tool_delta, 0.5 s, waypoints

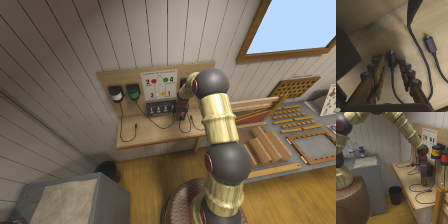R 107 851 632, 2 100 8, 97 0 -25, 31. Camera 876, 0 77 63, 100 0 0

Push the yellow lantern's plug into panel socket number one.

R500500500500500500476
